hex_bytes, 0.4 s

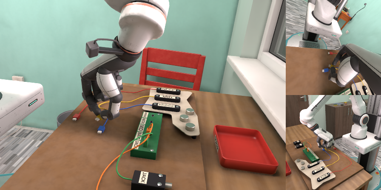R -89 301 538, 6 100 -5, -70 7 71, 0, tips 24 51 155, 26 81 157, 9 64 89, -14 60 80, -31 59 73. Base. Camera 1106, 2 40 92, 100 -6 0

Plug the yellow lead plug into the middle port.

87F8F782A7DF915496FFF800800800800800800800800800800800800800800800800800800
